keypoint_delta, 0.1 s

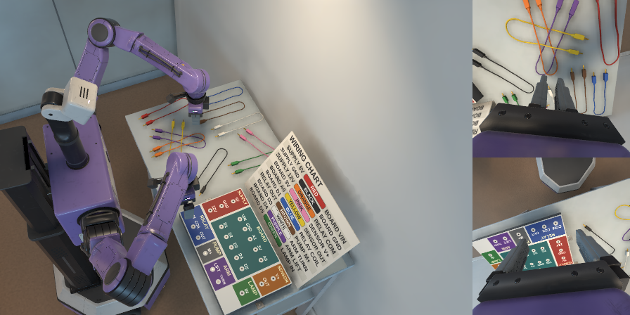R -81 1270 633, 0 100 0, -32 0 95, 94. L -63 1330 1000, -1 100 0, -1 0 100, 19. Base. Camera 1454, 5 84 53, 100 -6 0

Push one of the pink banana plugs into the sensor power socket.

R500500500500500499500500499 L587511501514500498489500502 B500500500
